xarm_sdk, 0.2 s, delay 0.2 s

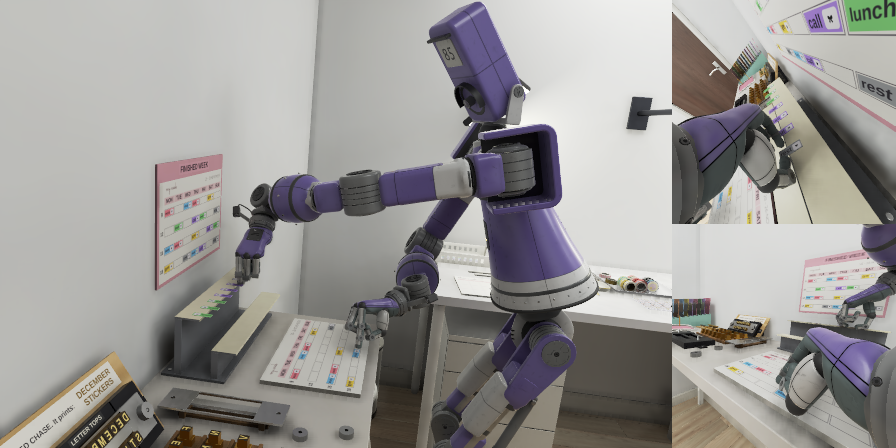R 325 262 37, 20 67 -72, 83 28 49, 0, tips 21 44 80, 18 47 124, 6 43 74, -10 40 66. L 614 198 117, 0 6 -100, 3 -100 -6, 7, tips 18 -31 106, 18 -63 108, 6 -43 74, -10 -40 66. Base. Camera 246 1287 519, 14 -97 -21, -98 -16 8
right.set_servo_cartesian([324.5, 261.6, 37.5, 145.6, -29.6, 127.2])
right.set_gripper_position(0)
right.move_thumb(20.9, 44.2, 80.3)
right.move_index(17.8, 46.6, 124.1)
right.move_middle(5.9, 43.4, 74.3)
right.move_ring(-10.0, 40.4, 66.5)
left.set_servo_cartesian([614.3, 198.3, 116.8, -176.8, 0.2, 1.6])
left.set_gripper_position(63)
left.move_thumb(17.5, -30.9, 106.4)
left.move_index(18.0, -62.8, 107.8)
left.move_middle(6.1, -43.2, 73.9)
left.move_ring(-9.9, -40.5, 65.9)
base.move(0.0, 0.0, 0.0)

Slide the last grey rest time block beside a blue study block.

right.set_servo_cartesian([324.6, 261.6, 37.4, 145.6, -29.6, 127.2])
right.move_thumb(20.9, 44.4, 80.4)
right.move_index(17.2, 47.5, 124.4)
right.move_middle(5.9, 43.4, 74.2)
right.move_ring(-10.0, 40.4, 66.4)
left.set_servo_cartesian([614.3, 198.2, 116.2, -176.9, 0.2, 1.6])
left.set_gripper_position(47)
left.move_thumb(17.5, -29.5, 106.3)
left.move_index(18.4, -55.4, 108.0)
left.move_middle(6.0, -43.5, 73.7)
left.move_ring(-9.8, -40.6, 65.6)
